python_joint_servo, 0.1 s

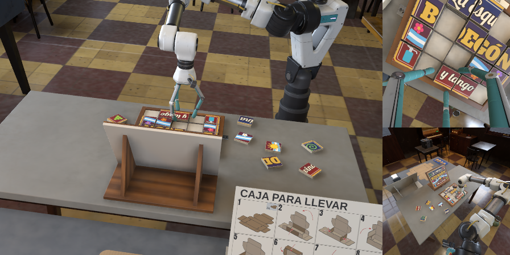R joints 69 132 -87 102 -77 70 -90, 142 -663 26, 0 0 -100, -52 -86 0, 74, tips 0 -42 199, 37 22 199, -40 23 199. Torso joints 283. Base. Camera 1506 -1296 936, -75 37 -54, 41 91 6
arm.servo_j([1.213, 2.306, -1.525, 1.789, -1.339, 1.223, -1.576])
arm.gripper.move(0.074)
arm.move_thumb(0.000, -0.042, 0.199)
arm.move_index(0.037, 0.022, 0.199)
arm.move_middle(-0.040, 0.023, 0.199)
torso.move(0.283)
base.move(0.000, 0.000, 0.000)

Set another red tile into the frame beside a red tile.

arm.servo_j([1.205, 2.302, -1.472, 1.810, -1.335, 1.262, -1.522])
arm.gripper.move(0.072)
arm.move_thumb(0.000, -0.042, 0.200)
arm.move_index(0.036, 0.021, 0.199)
arm.move_middle(-0.037, 0.022, 0.199)
